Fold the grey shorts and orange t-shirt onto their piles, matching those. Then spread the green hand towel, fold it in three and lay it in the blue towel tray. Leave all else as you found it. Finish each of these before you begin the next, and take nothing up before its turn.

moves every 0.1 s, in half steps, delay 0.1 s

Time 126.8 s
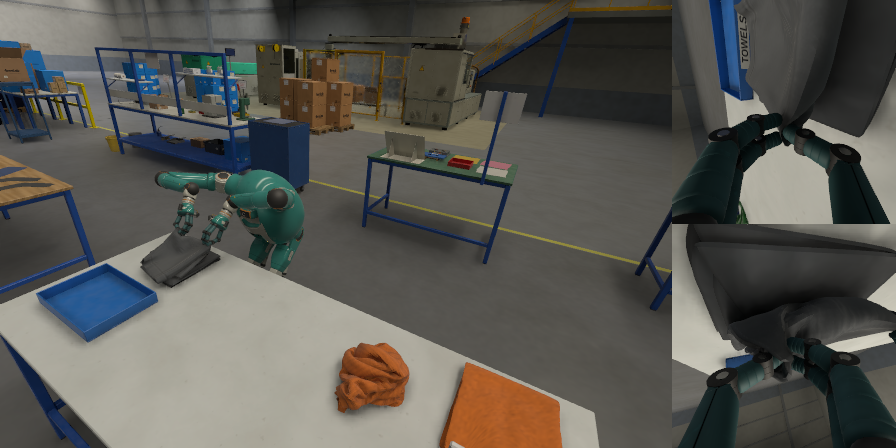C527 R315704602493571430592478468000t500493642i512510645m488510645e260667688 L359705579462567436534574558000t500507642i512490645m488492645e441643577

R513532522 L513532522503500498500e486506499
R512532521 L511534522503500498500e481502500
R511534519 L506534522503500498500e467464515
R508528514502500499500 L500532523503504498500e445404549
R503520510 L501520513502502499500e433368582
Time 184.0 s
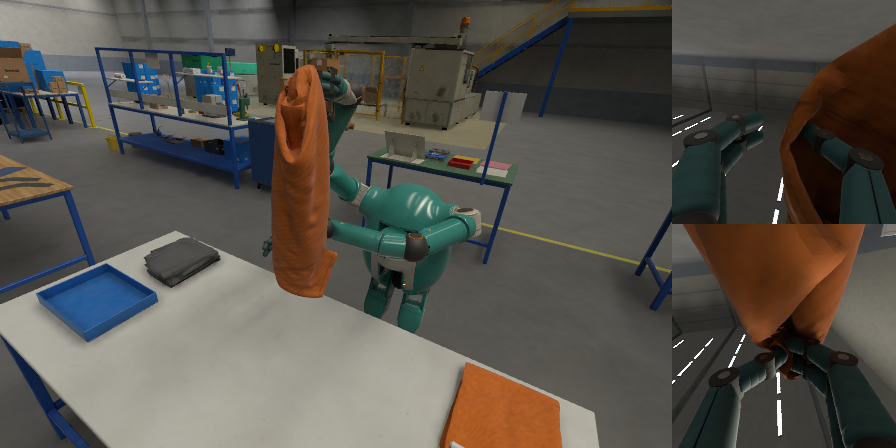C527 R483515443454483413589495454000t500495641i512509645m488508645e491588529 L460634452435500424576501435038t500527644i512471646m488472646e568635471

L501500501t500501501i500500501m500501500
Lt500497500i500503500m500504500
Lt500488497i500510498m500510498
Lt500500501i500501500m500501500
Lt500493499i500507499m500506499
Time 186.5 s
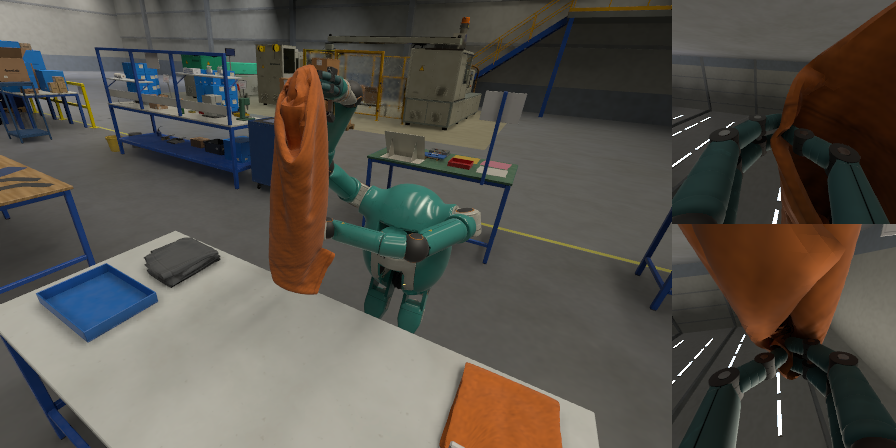C527 R483515443454483413589495454000t500495641i512509645m488508645e491588529 L461634453435500424576501435000t500505641i512493644m488493644e569635471

hold
hold
Lt500479487i500518491m500517491
hold
hold
hold
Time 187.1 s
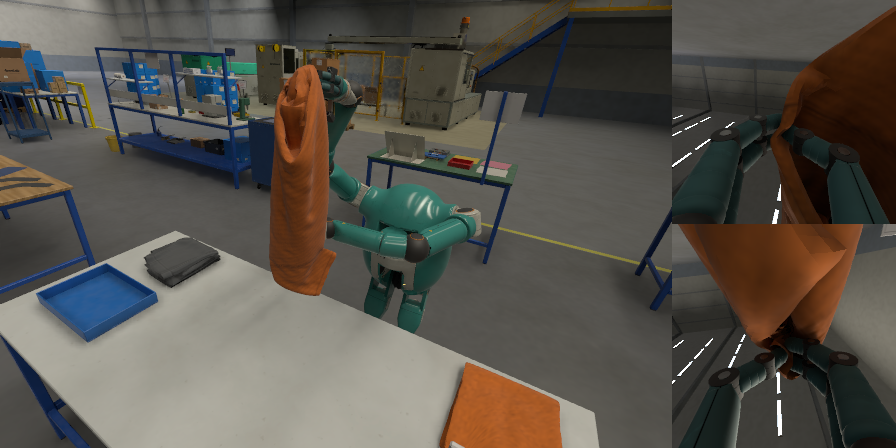C527 R483515443454483413589495454000t500495641i512509645m488508645e491588529 L461634453435500424576501435000t500505641i512493644m488494644e569635470

hold
hold
hold
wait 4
R490502504501500501500 L508496500496500498500
R477506507 L516492499492502494500
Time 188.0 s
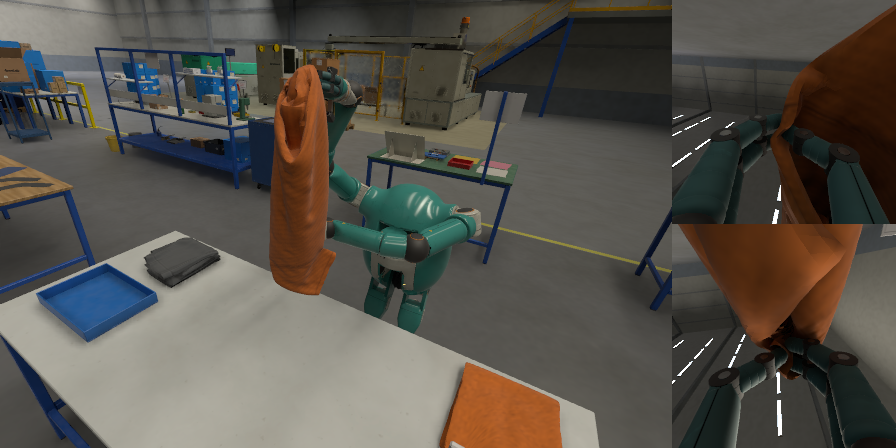C527 R483515443454483413589495454000t500495641i512509645m488508645e490588529 L461634453435500424576500435000t500505641i512493644m488494644e569635470

R460510512501500504500 L526488498491502490500
R448512515503500506500 L533482497489502488500
R438516518505500506500 L540478496487502485500
R437518520504498507500 L544476498485502484500
R435520521504498507500 L544474498485502484500
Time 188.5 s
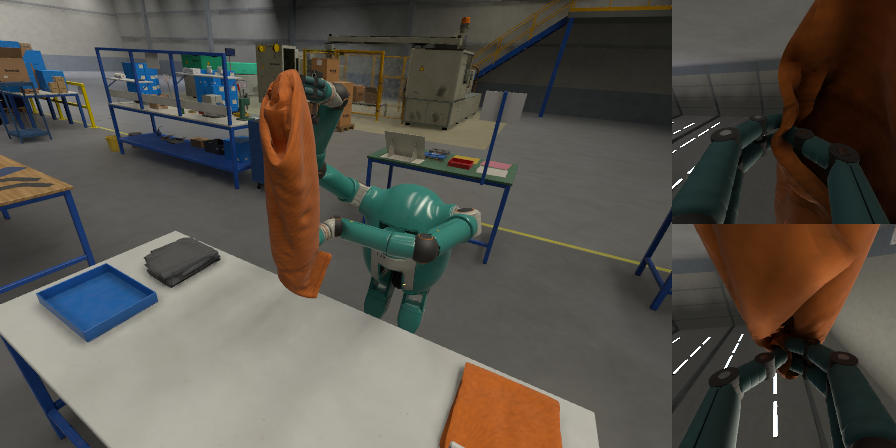C527 R470518447455484412589501454000t500495641i512509645m488508645e480593533 L470630453433499426573485434000t500505641i512493644m488494644e577630462

R438522521505500506500 L543474496485504484500
R440522523505500506500 L541472495482504484500e541460476
R441522521504500507500 L543470493482502484500
R442524523504500507500 L540468493485502484500
R444526521505500506500 L539470492485504484500
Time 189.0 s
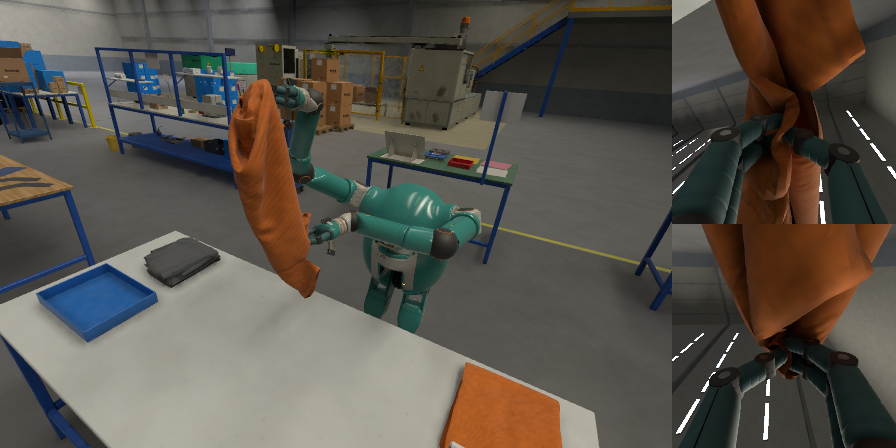C527 R454524453456484412589508455000t500495641i512509645m488508645e470599540 L482622451431499428568464436000t500505641i512493644m488494644e588620456

R447524522505500506500 L537468490484504482500
R451524523504500507500 L536466489484502482500
R454528523504500507500 L535466487485502484500
R453528526504500507500 L532466484484502485500
R456528526507498507500 L532464482482502484500
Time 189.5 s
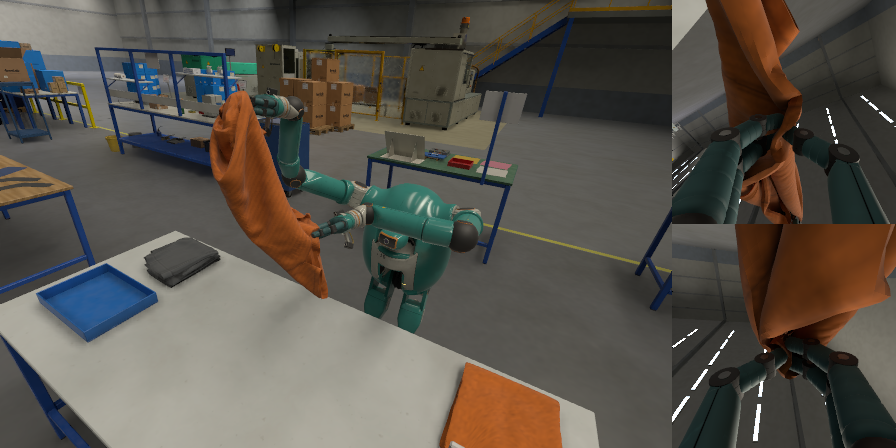C527 R440532459457486411588516455000t500495641i512509645m488508645e462606548 L491613449428500430558445441000t500505641i512493644m488494644e600611453

R458530525507498507500 L532462482481502482500
R461530525507496507500 L531462483480502481500
R461532525507496507500 L529460482480502481500
R459532526505496506500 L531458483480502483500
R461534525505496506500 L531458483480502483500e545464505
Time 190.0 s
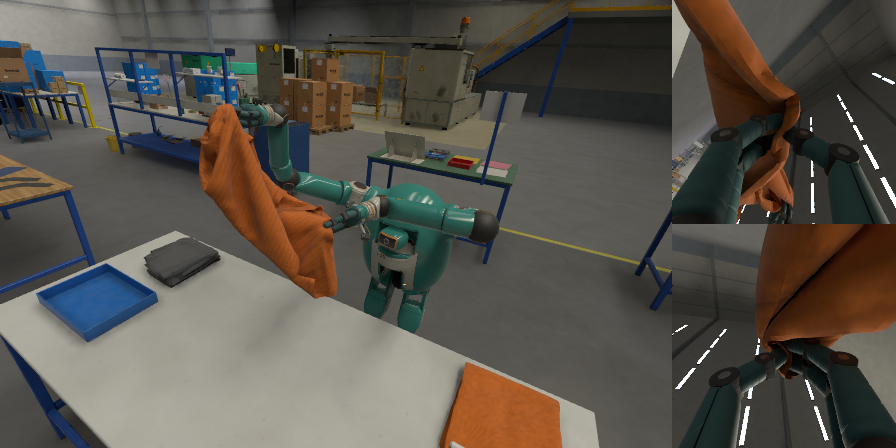C527 R429540466461489409588525459000t500496641i512509645m488508645e455612557 L500603444427499432546426452000t500505641i512493644m488494644e612602452

R462534524507496507500 L529456482481502482500e545462508
R463536525507496507500 L531454483481502482500e545464511
R465536527507496507500t500520488i500479489m500480490 L531454483480502483500
R466534528507496507500 L529450484480502483500
R466544525507498507500 L529452482480502481500
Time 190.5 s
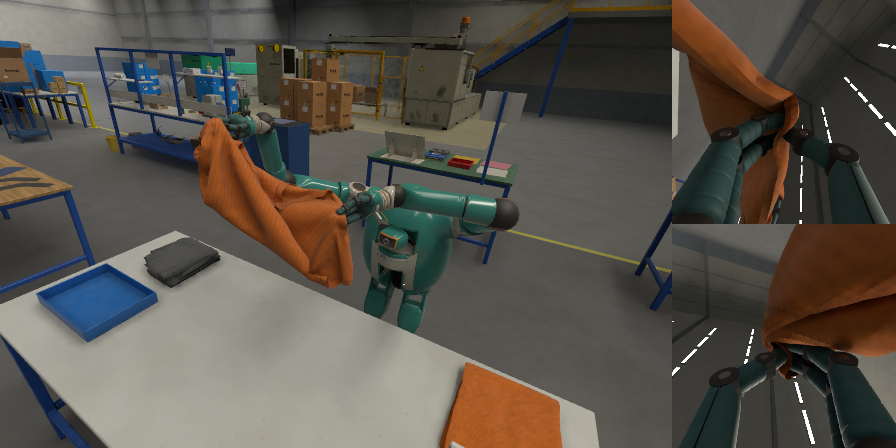C527 R419550473465491407587533464000t500496641i512509645m488508645e451618566 L508591439425498433532411467000t500505641i512493644m488494644e624593455

R466542525507498507500 L529450482480502481500
R469540525507496507500 L529446482480500483500
R470540527507496507500 L529446484480500483500
R473544527507496507500 L529446484481502482500
R475544529507496507500 L529444484481502482500
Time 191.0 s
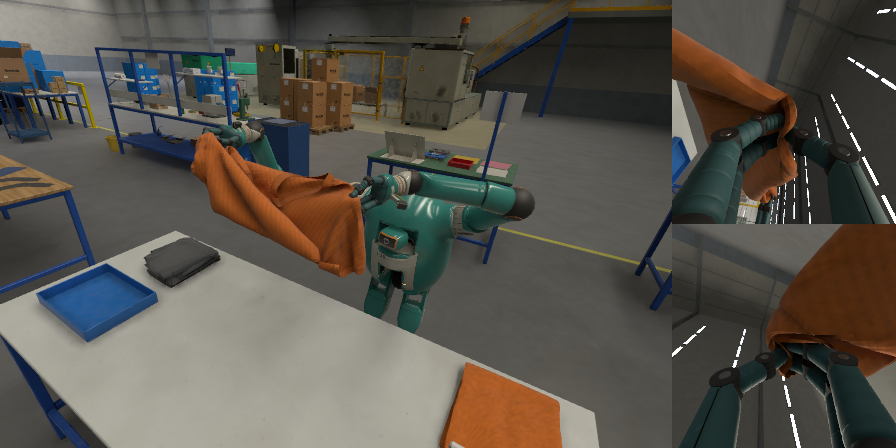C527 R410562480468495405586541469000t500496641i512509645m488508645e449625576 L515577434424499435516403484000t500505641i512493644m488494644e634586459

R478544526505496506500 L529444484480502483500
R479544527505496506500 L528444483480502483500
R480544526507496507500 L525446486481502482500
R485538522505498506500 L522450488484500485500i500519491
R489530518504498504500 L517460492488500490500
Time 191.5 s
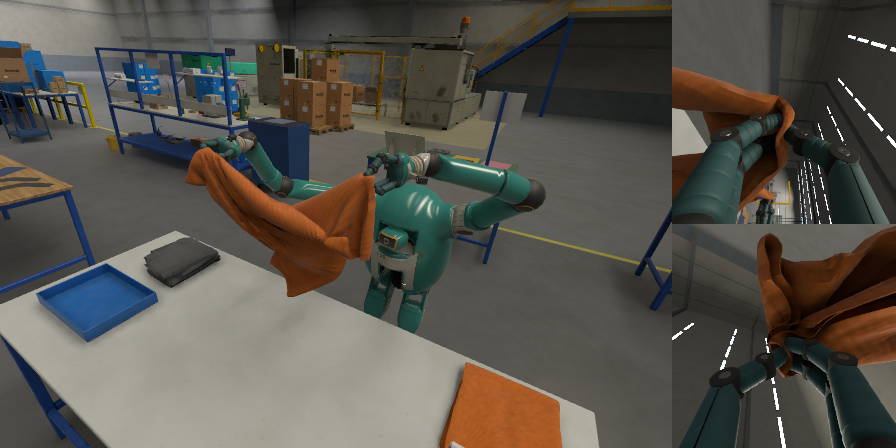C527 R405574487472499404584548475000t500496641i512508645m488508645e447632584 L522562430423500437499400501000t500505641i512493644m488494644e640581464

R492522512503498503500 L512472492490500492500
R495510507 L507486493m500518491
L503496497499500499500
hold
hold
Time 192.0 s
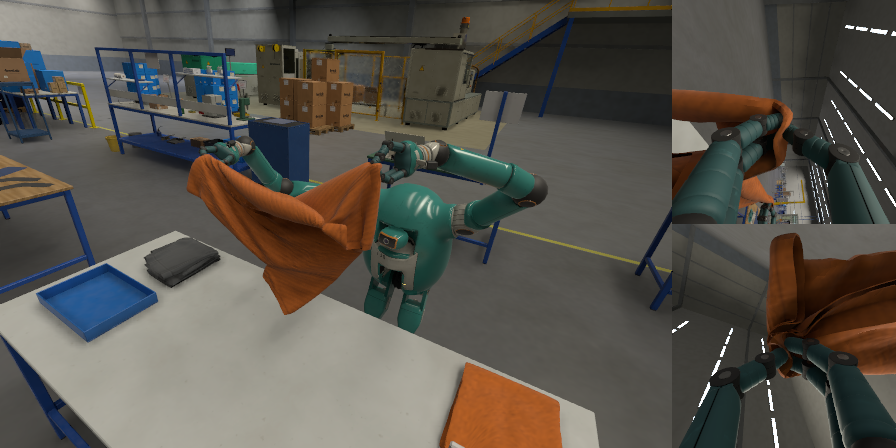C527 R403577489473500404583550477000t500496641i512508645m488508645e447633586 L525557429422500437495400507000t500505642i512493645m488494644e641580465

hold
R500500500 Li500519490
hold
hold
hold
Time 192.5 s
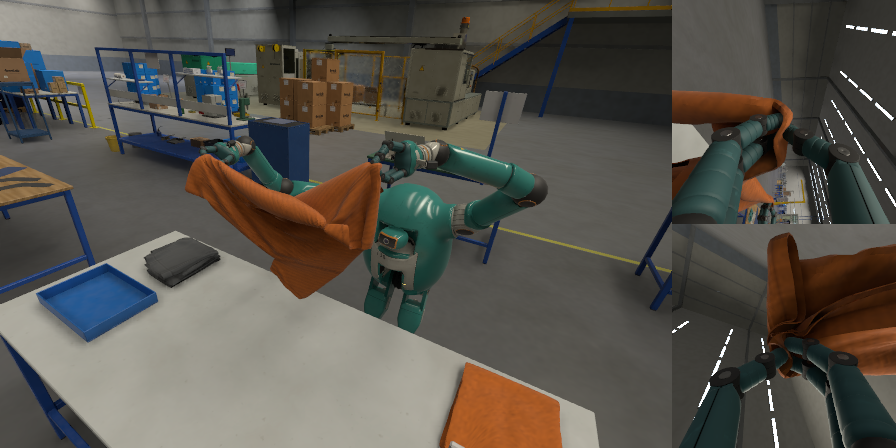C527 R403577489473500404583550476000t500496641i512508645m488508645e447633586 L525557429422500437495400507000t500505642i512493645m488494644e641580465

hold
hold
hold
hold
hold
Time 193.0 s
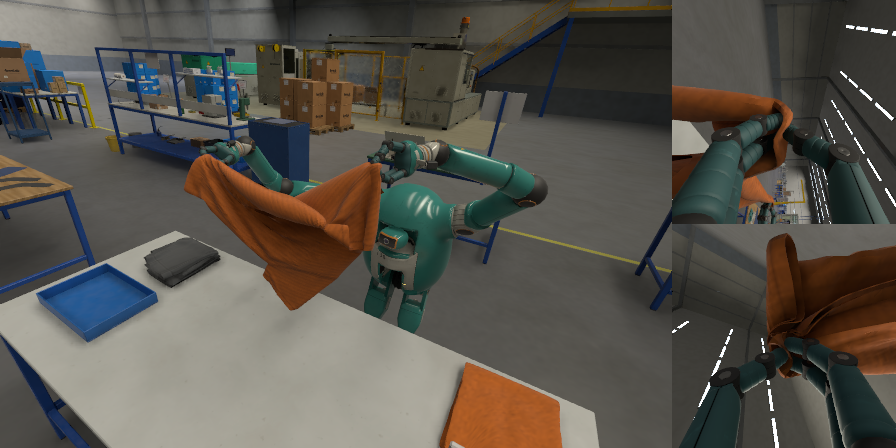C527 R403577489473500404583550476000t500496641i512508645m488508645e447633586 L525557429422500437495400507000t500505642i512493645m488494644e641580465

hold
hold
hold
hold
hold
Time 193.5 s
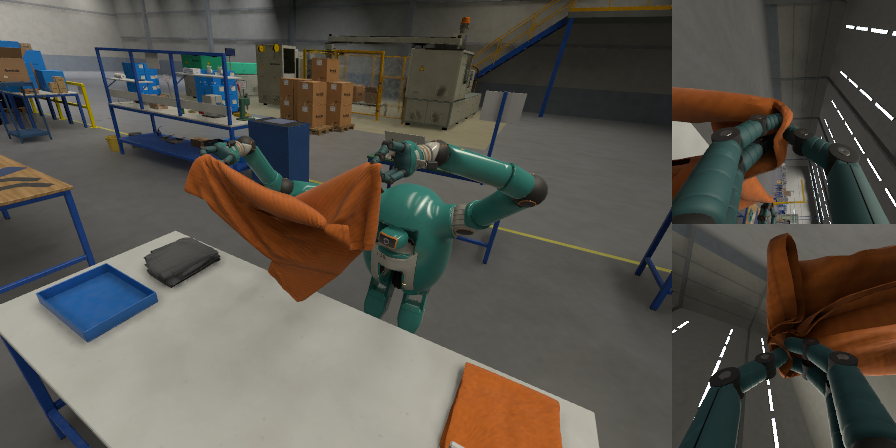C527 R403577489473500404583550476000t500496641i512508645m488508645e447633586 L525557429422500437495400507000t500505642i512493645m488494644e641580465

hold
hold
hold
hold
hold
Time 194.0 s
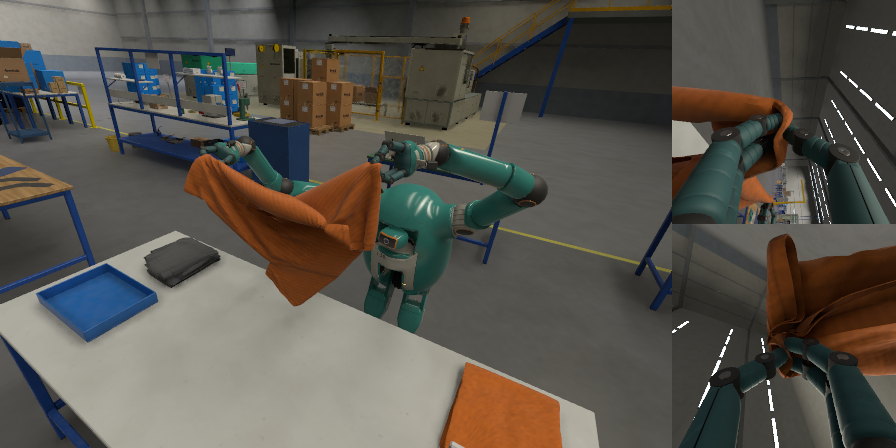C527 R403577489473500404583550476000t500496641i512508645m488508645e447633586 L525557429422500437495400507000t500505642i512493645m488494644e641580465

hold
hold
hold
hold
hold
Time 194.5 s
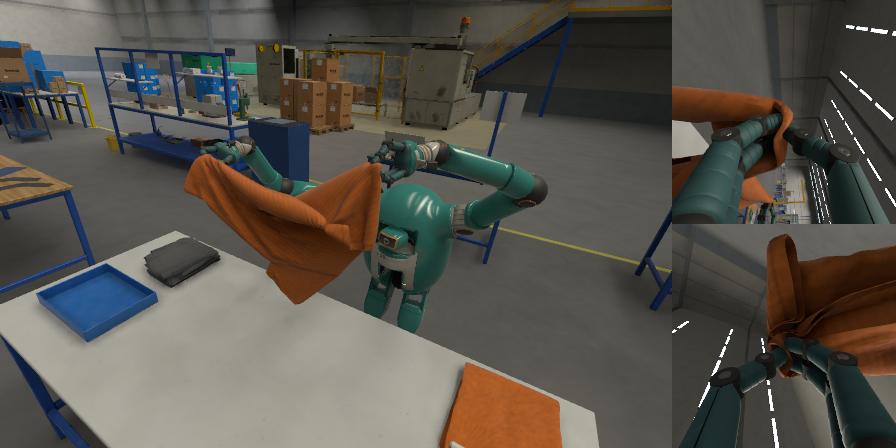C527 R403577489473500404583550476000t500496641i512508645m488508645e447633586 L525557429422500437495400507000t500505642i512493645m488494644e641580465

hold
R500502500
R499510496501500499500 L497494503497500500500
R495520491503500497500 L491486505494500497500
R492534485503500494500 L485476508490500495500
